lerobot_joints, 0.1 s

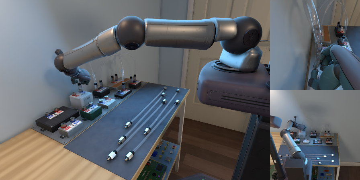R joints -32 87 -49 37 -1 62 144, 786 65 127, 57 -15 -81, -25 -97 0, 1, tips 18 34 106, 19 56 108, 6 43 74, -10 40 66, -21 39 59. Torso joints 755. Base. Camera 85 650 451, 46 -79 -40, -87 -49 -3
{"j1.pos": -32.4, "j2.pos": 86.6, "j3.pos": -49.0, "j4.pos": 37.1, "j5.pos": -0.9, "j6.pos": 61.7, "j7.pos": 144.2, "grip.pos": 1, "thumb_x.pos": 18.1, "thumb_y.pos": 33.7, "thumb_z.pos": 106.3, "index_x.pos": 18.9, "index_y.pos": 55.6, "index_z.pos": 108.5, "middle_x.pos": 6.4, "middle_y.pos": 43.1, "middle_z.pos": 74.1, "ring_x.pos": -9.7, "ring_y.pos": 40.2, "ring_z.pos": 65.9, "little_x.pos": -21.0, "little_y.pos": 38.8, "little_z.pos": 59.2, "t1.pos": 755.2, "forward.pos": 0.0, "left.pos": 0.0, "turn_left.pos": 0.0}

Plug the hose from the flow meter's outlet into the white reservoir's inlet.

{"j1.pos": -31.7, "j2.pos": 88.3, "j3.pos": -48.9, "j4.pos": 35.1, "j5.pos": -0.8, "j6.pos": 62.1, "j7.pos": 144.8, "grip.pos": 0, "thumb_x.pos": 21.1, "thumb_y.pos": 58.9, "thumb_z.pos": 89.7, "index_x.pos": 24.3, "index_y.pos": 32.1, "index_z.pos": 90.0, "middle_x.pos": 6.4, "middle_y.pos": 43.1, "middle_z.pos": 71.6, "ring_x.pos": -9.7, "ring_y.pos": 40.2, "ring_z.pos": 63.4, "little_x.pos": -21.0, "little_y.pos": 39.3, "little_z.pos": 56.8, "t1.pos": 754.9, "forward.pos": 0.0, "left.pos": 0.0, "turn_left.pos": 0.0}
